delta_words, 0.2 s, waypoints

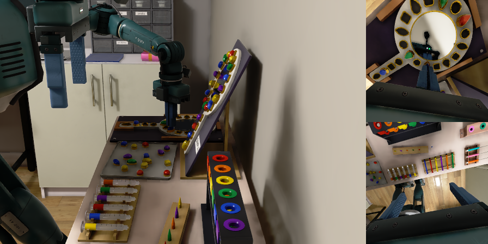R -162 169 590, 0 100 0, 1 0 -100, 110. L -32 447 1182, 0 100 0, 71 0 -70, 3. Base. Camera 1290, 0 35 94, 100 -1 0

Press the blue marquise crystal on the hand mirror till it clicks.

R right 0 L right 0 close 3
